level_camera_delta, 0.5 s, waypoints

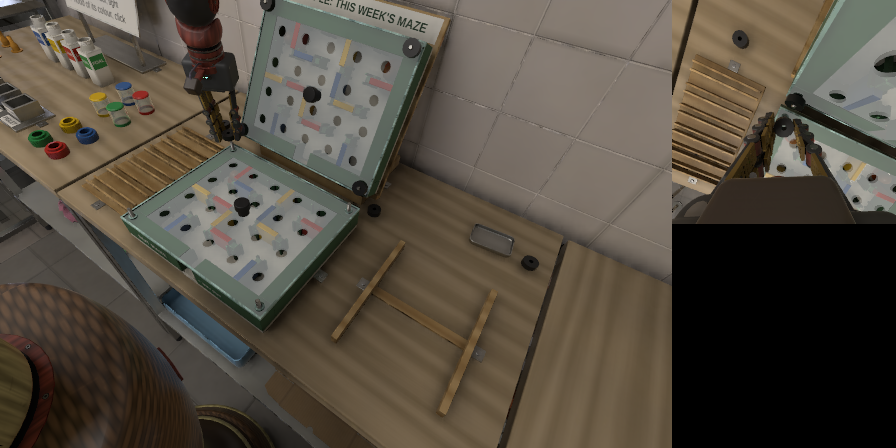R -229 481 690, 1 100 9, 99 0 -12, 29. Base. Camera 1453, 4 76 65, 100 -5 0

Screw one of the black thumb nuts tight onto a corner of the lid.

R501505503500500500494 B500500500
